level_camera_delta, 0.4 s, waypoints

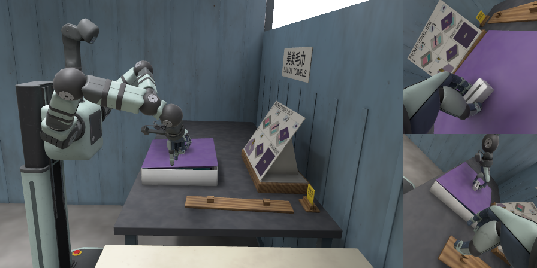R -82 362 1004, -1 100 0, 17 0 99, 26, tips 13 12 104, 13 66 106, 5 36 62, -9 34 56. L -77 420 1324, 5 100 4, -100 5 -1, 23, tips 12 -22 104, 17 -57 105, 3 -58 105, -11 -57 102. Base. Camera 1329, 1 26 97, 100 -3 0

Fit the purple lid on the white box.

R500500500500500500501t500500500i500500500m500500500r500500499 L497509496498500502485t500481494i500510497m500505498r500504499 B500500500
